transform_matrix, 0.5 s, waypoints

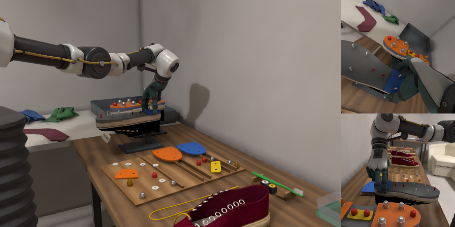R 653 -101 157, -14 0 -99, 35 94 -5, 82, tips 15 -2 124, 24 94 125, 7 94 125, -10 40 64, -21 39 58. Base. Camera -146 -931 418, 72 65 -24, 66 -75 -1
matrix: -0.928 0.347 -0.137 0.653 0.351 0.936 -0.001 -0.101 0.128 -0.050 -0.991 0.157; gripper: 0.082; thumb: 0.015 -0.002 0.124; index: 0.024 0.094 0.125; middle: 0.007 0.094 0.125; ring: -0.010 0.040 0.064; little: -0.021 0.039 0.058
base: 0.000 0.000 0.000

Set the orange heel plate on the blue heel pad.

matrix: -0.928 0.347 -0.137 0.653 0.351 0.936 -0.001 -0.101 0.128 -0.049 -0.991 0.209; gripper: 0.080; thumb: 0.015 0.000 0.124; middle: 0.006 0.094 0.125; ring: -0.010 0.040 0.066; little: -0.021 0.039 0.059
base: 0.000 0.000 0.001
